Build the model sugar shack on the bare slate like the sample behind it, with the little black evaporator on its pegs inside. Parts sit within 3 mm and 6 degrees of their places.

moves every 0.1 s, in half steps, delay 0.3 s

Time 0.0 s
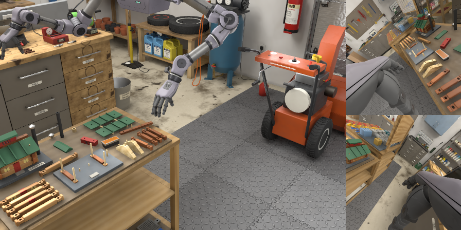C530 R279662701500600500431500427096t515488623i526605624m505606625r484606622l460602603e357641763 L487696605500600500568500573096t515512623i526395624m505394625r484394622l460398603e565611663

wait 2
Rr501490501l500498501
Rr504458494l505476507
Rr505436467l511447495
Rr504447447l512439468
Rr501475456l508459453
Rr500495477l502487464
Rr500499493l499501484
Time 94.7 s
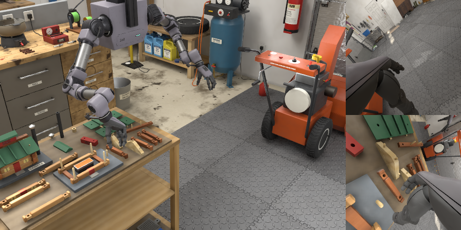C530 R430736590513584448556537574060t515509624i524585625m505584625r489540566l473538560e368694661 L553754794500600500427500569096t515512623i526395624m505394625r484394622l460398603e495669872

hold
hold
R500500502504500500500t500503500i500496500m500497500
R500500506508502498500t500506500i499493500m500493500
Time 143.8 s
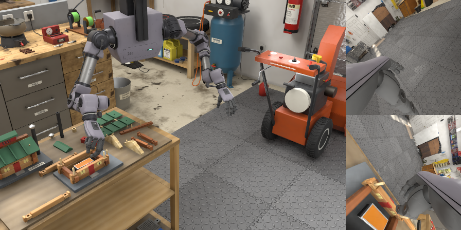C530 R408724558465587466575504434024t515527625i522566626m505566625r489540566l473538559e373712654 L577762723500600500450500586096t515512623i526395624m505394625r484394622l460398603e544677814

Re507470516 L500462502e498462500
Re506472514 L500464502e498464500
Re506476512 L500468500e500468500
R500500500e504480508 L500474500e500474500
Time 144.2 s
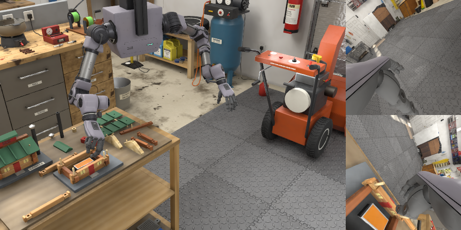C530 R408724558465588466575504434024t515527625i522566626m505566625r489540566l473538559e374706657 L577754723500600500450500586096t515512623i526395624m505394625r484394622l460398603e544670814

R500498500e504486506 L500482500e500482500
Re502492504 L500490500e500488500
Le502496500
hold
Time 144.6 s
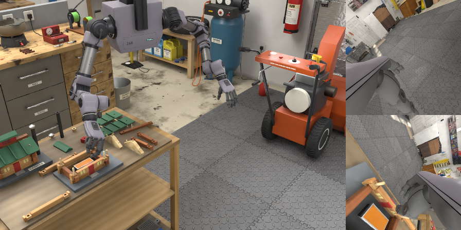C530 R409724558465588466575504434024t515527625i522566626m505566625r489540566l473538559e376701660 L577748723500600500450500586096t515512623i526395624m505394625r484394622l460398603e544663814

hold
hold
B503503500
B510512500
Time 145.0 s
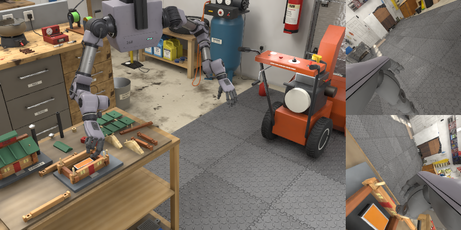C530 R408724558465587466575504434024t515527625i522566626m505566625r489540566l473538559e376700660 L577747723500600500450500586096t515512623i526395624m505394625r484394622l460398603e544662814

B519524500
B527535500
B533542500
B535544500
B533541500
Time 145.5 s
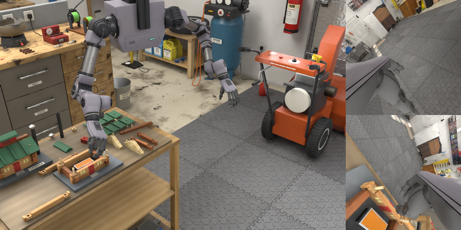C530 R411724557465587466575505434024t515527625i522566626m505566625r489540566l473538559e382700659 L580748722500600500450500586096t515512623i526395624m505394625r484394622l460398603e550662813

B526534500
B518524500
B508510500
hold
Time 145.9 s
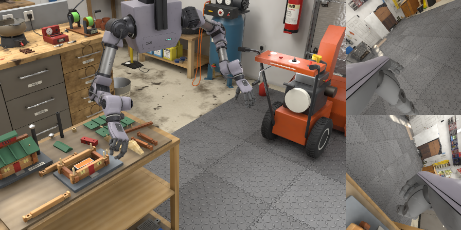C530 R438724553465588466575504434024t515527625i522566626m505566625r489540566l473538559e405700656 L607747719500600500450500586096t515512623i526395624m505394625r484394622l460398603e573662810

hold
L498500500
hold
hold
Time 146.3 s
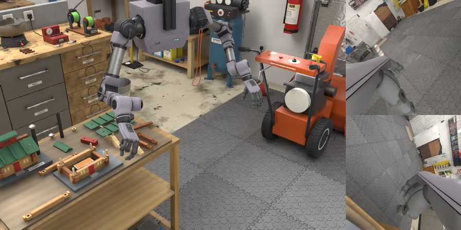C530 R446724552465587466575504434024t515527625i522566626m505566625r489540566l473538559e413700655 L615747718500600500450500586096t515512623i526395624m505394625r484394622l460398603e581662809

hold
hold
hold
R500500508502494498500t500502500i500498500m500499500
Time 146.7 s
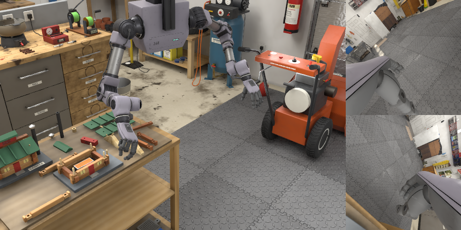C530 R445724553465588466575504434024t515527625i522566626m505566625r489540566l473538559e412700655 L614747718500600500450500586096t515512623i526395624m505394625r484394622l460398603e581662809

R499500518502484498500t500504499i500497499m500498499
R499500538504476498500t500502500i500499500m500499500
R504502556506470496500
R508506568506466494500
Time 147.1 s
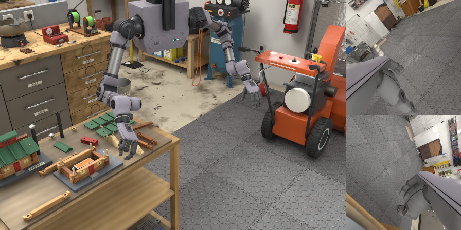C530 R445724553465588466575504434024t515527625i522566626m505566625r489540566l473538559e411700655 L614747718500600500450500586096t515512623i526395624m505394625r484394622l460398603e581662809

R510510576506464494500
R515514580508464496500
R519516581508464496500
R521518581508464496500
